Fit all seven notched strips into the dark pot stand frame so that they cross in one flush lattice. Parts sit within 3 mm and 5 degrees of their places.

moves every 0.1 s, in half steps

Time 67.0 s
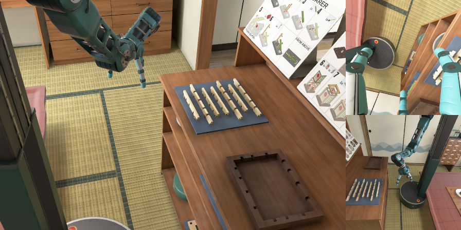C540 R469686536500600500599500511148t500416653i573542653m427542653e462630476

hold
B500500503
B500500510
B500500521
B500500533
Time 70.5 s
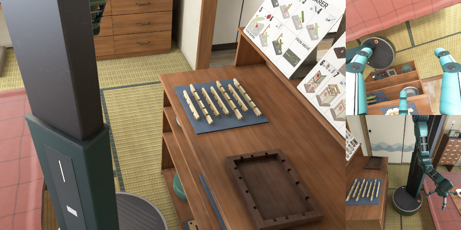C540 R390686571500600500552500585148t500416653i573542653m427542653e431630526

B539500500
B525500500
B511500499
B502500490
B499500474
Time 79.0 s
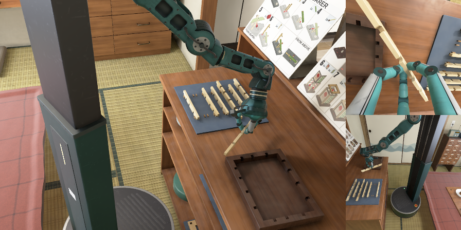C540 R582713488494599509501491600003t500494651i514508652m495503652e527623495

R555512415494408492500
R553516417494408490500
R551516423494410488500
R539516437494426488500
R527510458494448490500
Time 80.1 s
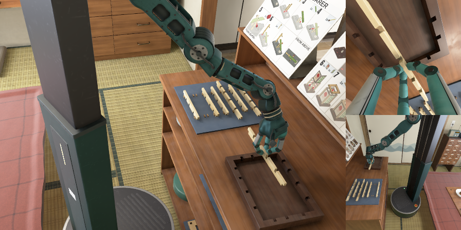C540 R595717467500600500429500570003t500494651i514508652m495503652e527623483

Re492514500
Re486524500
Re482532500
Re482532500
Re482538500
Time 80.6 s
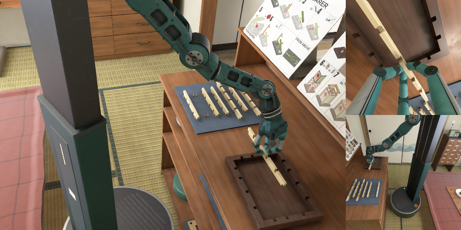C540 R595717467500600500429500570003t500494651i514508652m495503652e524629484

Re482540500
Re482542500
R500498500e484544500
R500498500e486546500
Re488548500
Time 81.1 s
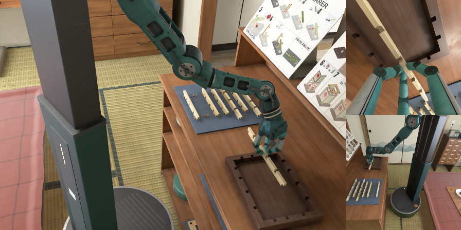C540 R595717467500600500429500570003t500494651i514508652m495503652e519640484

Re490548500
Re490548500
Re494548500
Re496546500
Re498544500
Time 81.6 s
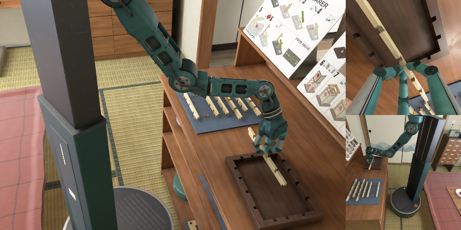C540 R595717467500600500429500570003t500494651i514508652m495503652e517653484

Re498542500
Re500542500
Re502542500
Re504540500
Re504538500
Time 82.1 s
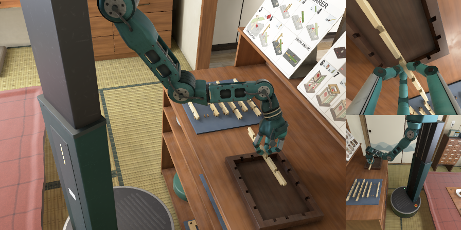C540 R595717467500600500429500570003t500494651i514508652m495503652e516664484

Re506538500
Re508538500
Re508538500
Re510536500
Re510536500
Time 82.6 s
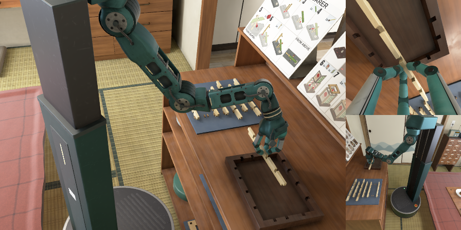C540 R595717467500600500429500570003t500494651i514508652m495503652e518674484

Re512536498
Re512536498
Re512534498
R500500500e512530498
Re510524500
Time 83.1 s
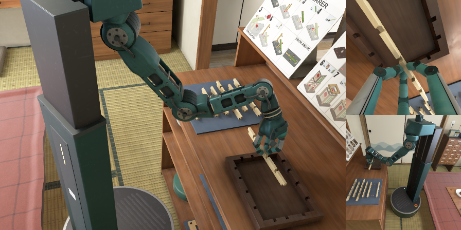C540 R595717467500600500429500570003t500494651i514508652m495503652e521683484

R500502500e508518500
Re508514500
Re506512500
hold
Re504508500
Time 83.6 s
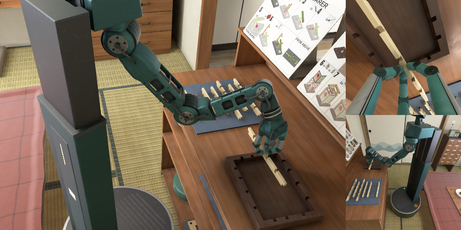C540 R595717467500600500429500570003t500494651i514508652m495503652e522687484

hold
hold
hold
hold
R512496482500500496500
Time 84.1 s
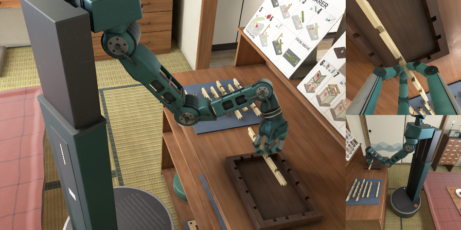C540 R595717467500600500429500570003t500494651i514508652m495503652e523687484

R525492462500502492500
R539492439500502486500
R547498427502502482500
R545512427506504480500
R539526437510504482500
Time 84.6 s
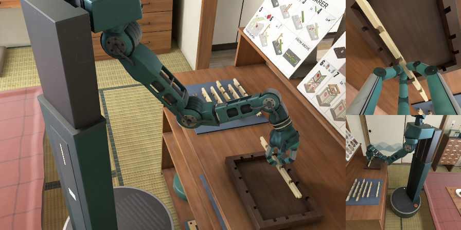C540 R605716452512599501431507572003t500494651i514508652m495503652e525684476

R525530460508502486500
R512526482504502492500
R502516496
hold
R500500500
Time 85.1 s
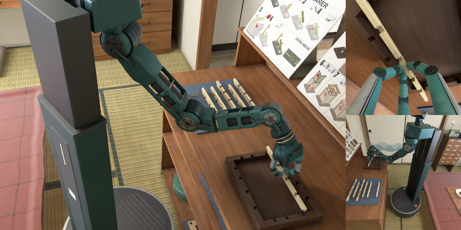C540 R608722446518598505432509573003t500494651i514508652m495503652e525684473

hold
hold
R502502500500500502500
R502502498500500506500
R502506498
R500510498
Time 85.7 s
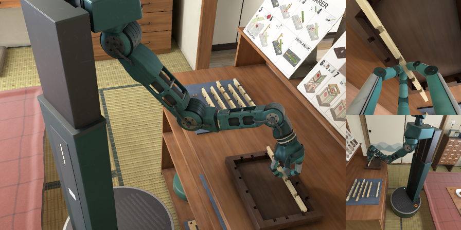C540 R609722446515599505432507573003t500494651i514508652m495503652e526683473

R500510498
R500506498
R500504498
R500504498
R500506498498500500500
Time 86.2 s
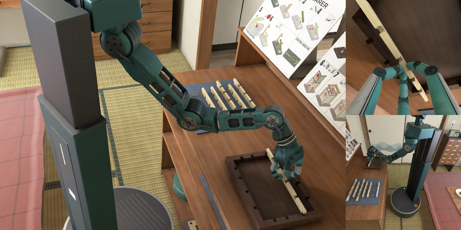C540 R609724446515599505432507573003t500494651i514508652m495503652e526683472

R500508500
R500510502496500498500
R500512502
R500512502
R500510502
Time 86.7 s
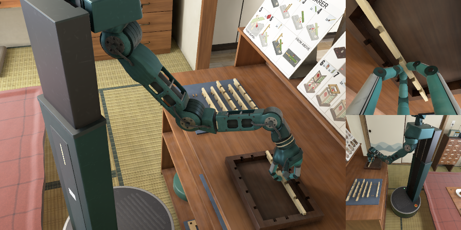C540 R609727446516599503432509573003t500494651i514508652m495503652e525684473

R496506500
R494504500
R494506498
R496504498500500502500
R496504500498500506500
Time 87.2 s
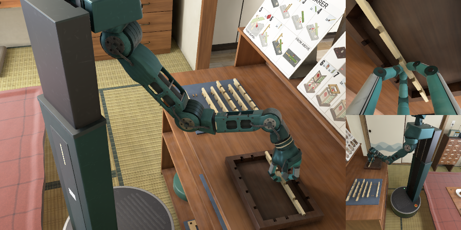C540 R608728446516599503432509573002t500494651i514508652m495503652e524684473

R498506500496500512500
R500510500496500516500
R502512500496500518500
R502514500496500516500
R502512500496500512500
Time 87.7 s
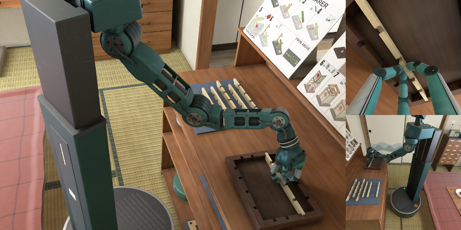C540 R609729446505600500431503572002t500494651i514508652m495503652e530679474

hold
hold
hold
R500502500500500502500t500521486i471483479
R500500500t500512491i478488486m518490485
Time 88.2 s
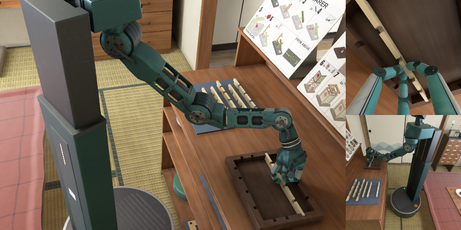C540 R609730446501600499431501572003t500494651i514508652m495503652e532677474

Rt500495498i495497496m499501496
R500498500t500486500i507504500m485509500
Rt500483502i509505501m482510502
R500492500t500481503i509505501m481511503
R500480502t500491502i505503501m491505502
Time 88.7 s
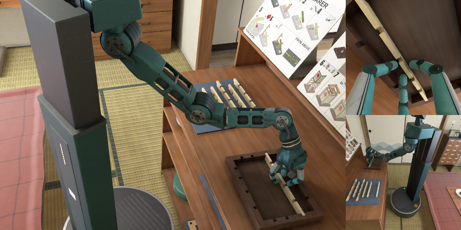C540 R609729446500600499431501572036t500474652i523513652m477513653e532677474

R500466506502502498500t500497500i501501500m498501500
R504458530512518496500m502499500
R509458560524538494500t500501500
R515460592534558492500t500501500
R516470610540568491500
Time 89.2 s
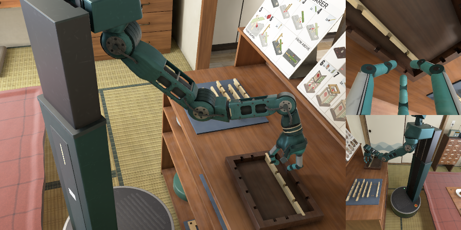C540 R611719460508598516456489589036t500474652i523513652m477513653e534675476

R518474620542574493500
R520478622544576493500
R520482622544576495500
R518488624544576495500
R518490624544576497500
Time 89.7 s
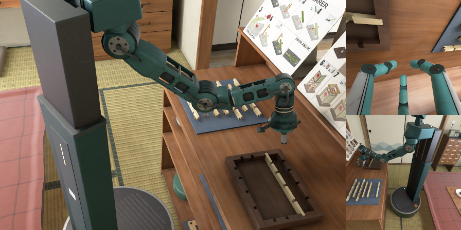C540 R617714493534586538517455588036t500474652i523513652m477513653e536673486

R516494624544576499500
R514496622542576501500
R510496620540576503500
R502498618540576505500
R494498614538576509500
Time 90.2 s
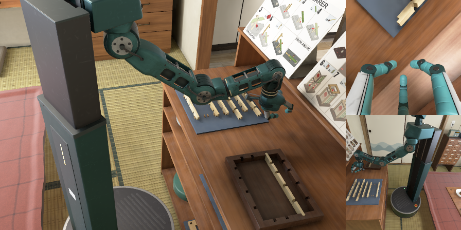C540 R619713524558573535563432537036t500474652i523513652m477513653e534675498

R482500610534576518500
R471502606530576526500
R457512599526576534500
R447520593525574540500
R439528587521570546500
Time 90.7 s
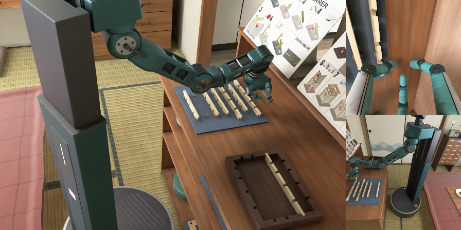C540 R611715548556581516582448477036t500474652i523513652m477513653e532673512

R439528581519566550500
R443526569515562554500
R451522557513554550500
R469520536509536536500
R482520518506518518500
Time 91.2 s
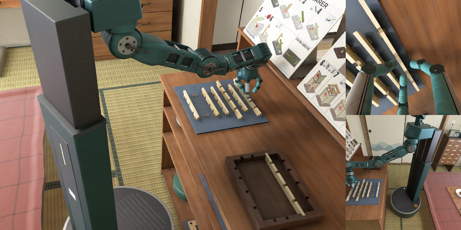C540 R596723565522597505572487432036t500474652i523513652m477513653e537661521

R494512504504508506500
R498504500502502502500
hold
R502500498
hold
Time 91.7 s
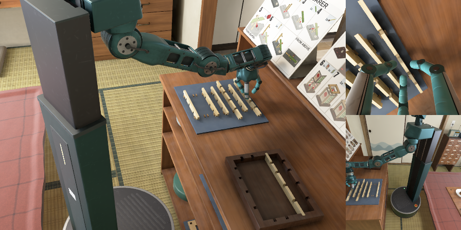C540 R596724565521598506571490430036t500474652i523513652m477513653e537660521

R500504500t500503500i498499500m503498500
R500518500t500505500i496498500m505497500
R500534500i496498500
R498536498t500505500i496498500m505497500
R498524500t500505500i496497500m505497500
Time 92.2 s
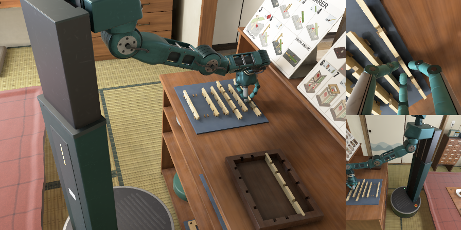C540 R596730565521598506571489430024t500480652i519511652m483510653e538658521

R498512500t500505500i496498500m505497500
R496502500t500505500i496497500m505497500
Rt500505500i496497500m505497500
Rt500505500i495497500m505497500
R500500500498500500500t500505500i499500500m505497500
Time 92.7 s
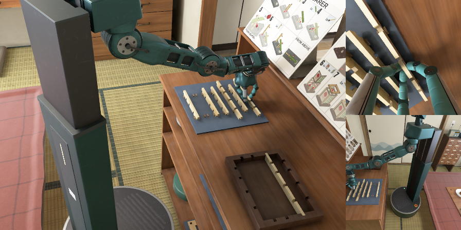C540 R595731565521598506571489430011t500487653i515508653m489506653e537659521

Rt500505500m506497499
Rt500506500m507496499
Rt500506500
Rt500505497i491495496m507496496
Rt500513491i479488488m518490486
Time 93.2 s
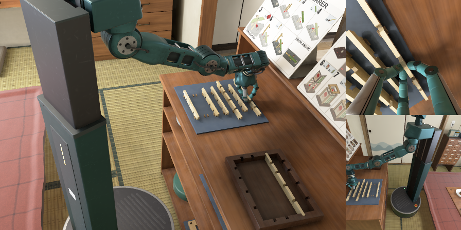C540 R595731565521598506571489431006t500492653i516509653m493504654e538659521

Rt500516488i475485484m523487482
hold
Rt500516490i475486484m523487483
Rm523487482
Rt500517490i474485483m524486481
hold
Rt500518489i473484482m525486480
hold
Rt500519488i472484481m526485479
Ri472484480
Ri471483480m527485478
R500498500t500520487i470483479m528484477
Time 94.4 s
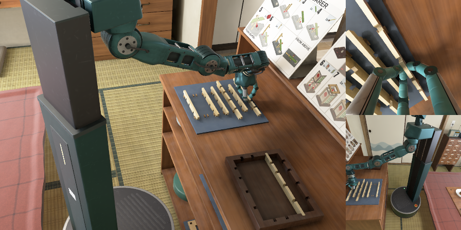C540 R595731565521598506571489430003t500494651i514508653m494503652e538659521

R502482500i470483478m528484476
R504466496502498498500
R518458476508488492500t500521486i469482477m529483475
R531460448514476484500
R551468413524460472500
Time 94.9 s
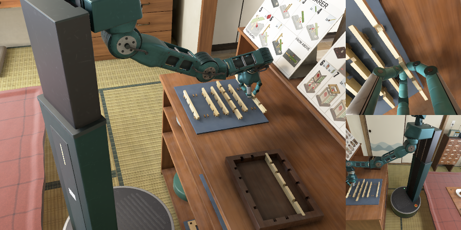C540 R598724562524596510574488434003t500494651i514508652m494503652e536665516

R560480385531450462500
R558488369535448455500
R550490365535450453500
R536486363533450450500
R524482362531452448500
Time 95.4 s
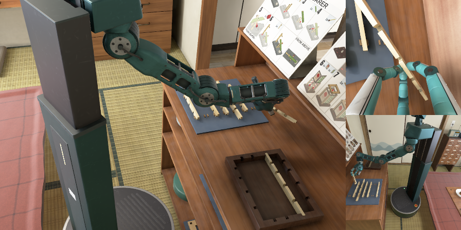C540 R613718529545571554589469468003t500494651i514508652m494503652e537673490

R508480360529456446500
R494474360527458446500
R478470364523460444500
R468464368519462444500
R458460375511464444500
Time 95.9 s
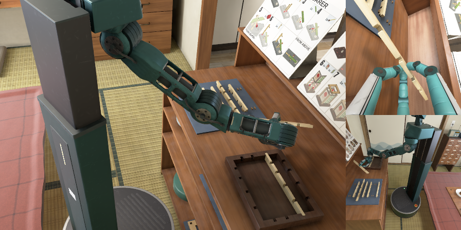C540 R610710494544533584573433488003t500494651i514508652m494503652e536668465

R454450379505462444500
R456442385493458444500
R464434390479456444500
R477438406459452451500
R489446424445448457500
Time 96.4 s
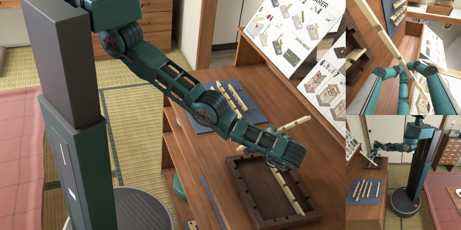C540 R600697467526523594537408512003t500494651i514508652m494503652e536654447

R499464442435446461500
R501484454430446467500
R501506464428446471500
R502524472430446473500
R498548478434448473500
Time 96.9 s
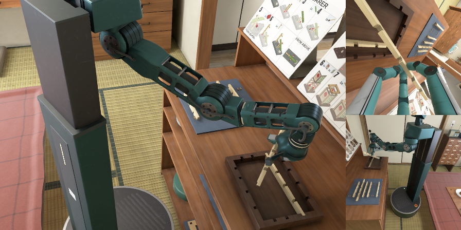C540 R598694451497574567485433573003t500494651i514508652m494503652e539654453

R496562482436450473500
R492572486442454473500
R492572488448456473500
R488576488450458475500
R488572490452462477500
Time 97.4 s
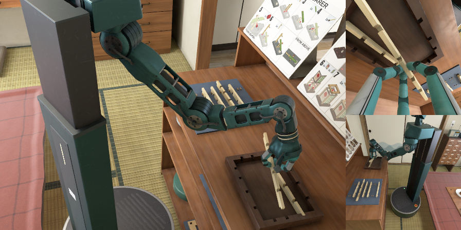C540 R596713445499598520442483580003t500494651i514508652m494503652e529678467

R490560494466472484500
R494542498482486490500
R498520498
R500508500
R500500500500500500500
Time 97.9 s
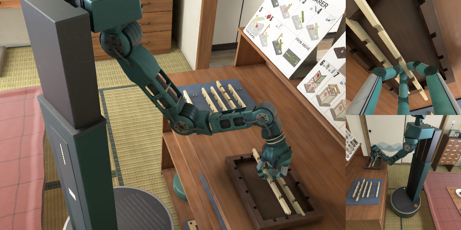C540 R595722443506600504432501573003t500494651i514508652m494503652e520687472

hold
hold
R498504502504500498500
R498510500506498496500
R498510498504498496500
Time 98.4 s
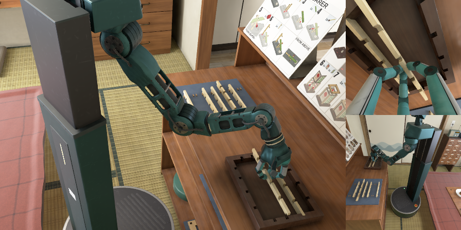C540 R595723443507600506431500572003t500494651i514508652m494503652e519688472

R500506498
R500504498
R500506498
R500506498498500498500
R500508500496500498500
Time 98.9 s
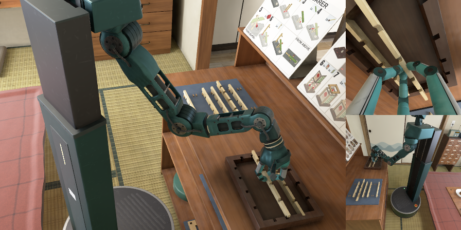C540 R595725443508600506431501572003t500494651i514508652m494503652e518689471

R500510502
R500512504496500500500
R500512502
R500510502
R498506500
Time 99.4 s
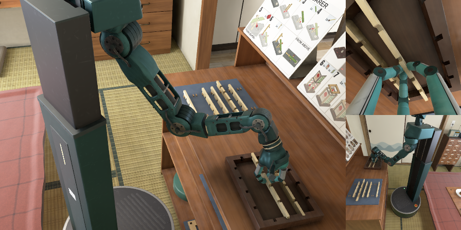C540 R595727443508600503431504572003t500494651i514508652m495503652e517690473

R496504500
R494504498
R492504498
R494504500500500504500
R496506500498500510500
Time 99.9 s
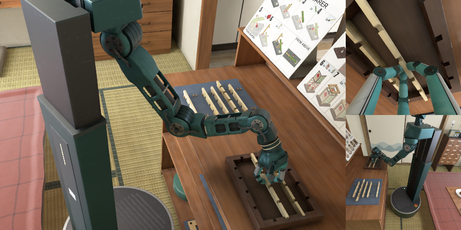C540 R594728443508600503431504572003t500494651i514508652m494503652e517690473

R498510500496500514500
R500512502496500518500
R502514502496500518500
R502514502496500514500
R500510502496500508500
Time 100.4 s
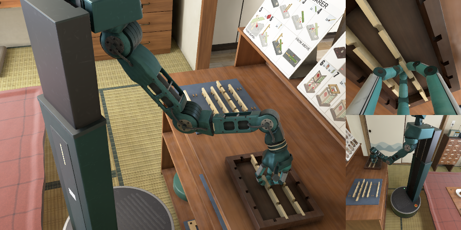C540 R595730443495600500431496572003t500494651i514508652m495503652e523686473

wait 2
R500500500t500514491i478488487m520488485
R500498500t500503498i494497498m505497497
Rt500499500i501500500m499500500
R500498500t500499500m499501500
Rt500499499i501501499m499501499
